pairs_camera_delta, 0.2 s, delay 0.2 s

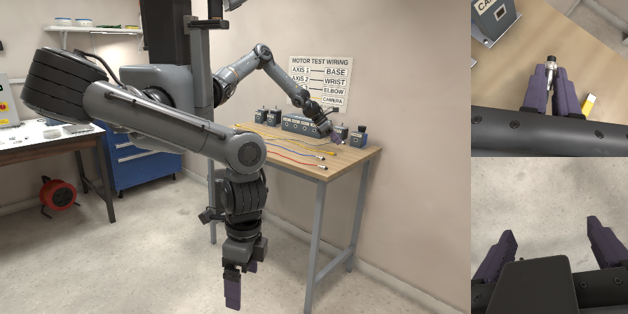R 15 260 597, 0 93 36, -37 33 -87, 94. L 516 -80 1447, 66 75 3, -34 33 -88, 14. Base. Camera 497, 0 -93 -36

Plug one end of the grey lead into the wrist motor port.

R: position x=+0 y=+0 z=+0 | L: position x=-9 y=-15 z=+23 rotation rx=+0.3 ry=-16.6 rz=-6.0 grip=-13 | base forward=+0 left=+0 turn_left=+0.0
